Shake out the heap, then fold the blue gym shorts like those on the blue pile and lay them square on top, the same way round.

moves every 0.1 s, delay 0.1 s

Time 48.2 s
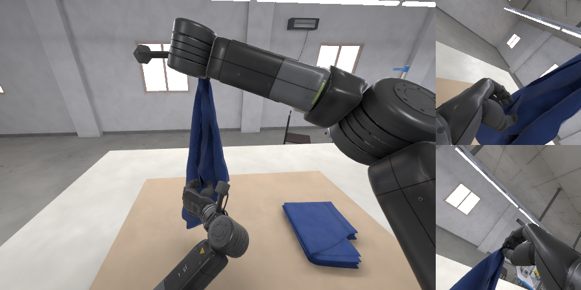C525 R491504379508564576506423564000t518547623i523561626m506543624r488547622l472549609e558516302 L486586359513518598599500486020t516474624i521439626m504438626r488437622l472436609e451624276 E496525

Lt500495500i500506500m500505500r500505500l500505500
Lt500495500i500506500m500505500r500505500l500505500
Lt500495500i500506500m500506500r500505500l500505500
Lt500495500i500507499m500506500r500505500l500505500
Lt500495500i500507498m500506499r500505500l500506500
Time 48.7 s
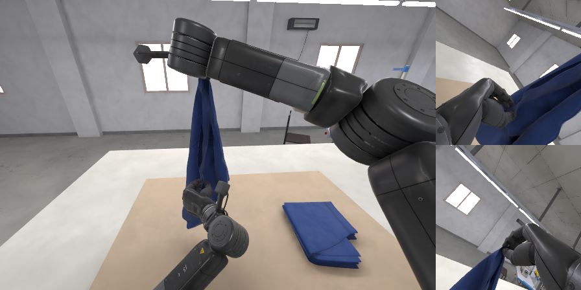C525 R491504379508564576506423564000t518547623i523561626m506543624r488547622l472549609e558516302 L486586359513518598599500486005t515466624i521447626m504446626r488445622l472444609e451624276 E496525

Lt500495500m500506499r500505500l500506500
Lt500493500r500505500
Lt500492499m500503500r500504500
Lt501488496i499506498m500503499
Lt503475490i498514494m500507496
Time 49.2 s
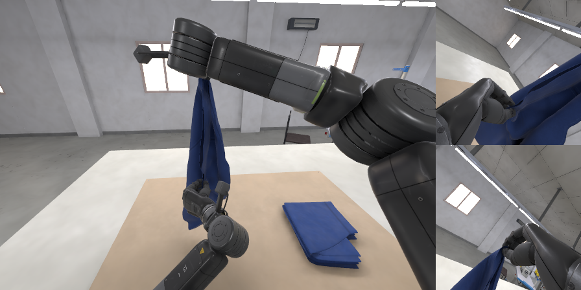C525 R491504379508564576506423564000t518547623i523561626m506543624r488547622l472549609e558516302 L486586359513518598599500486000t515464626i521449626m504451626r488452622l472451609e451624276 E496525

Lt504465483i497520491m501510494
Lt505464482i498520490m501510494
Lt505465483
hold
hold
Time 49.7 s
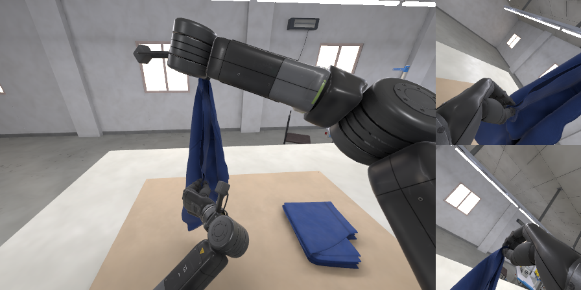C525 R491504379508564576506423564000t518547623i523561626m506543624r488547622l472549609e558516302 L486586359513518598599500486000t515462625i522449626m502453625r488453622l472451609e451624276 E496525

hold
hold
hold
hold
hold
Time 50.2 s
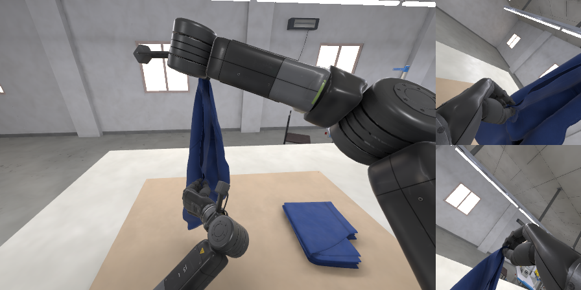C525 R491504379508564576506423564000t518547623i523561626m506543624r488547622l472549609e558516302 L486586359513518598599500486000t515462625i522449626m502453625r488453622l472451609e451624276 E496525

hold
hold
hold
hold
hold
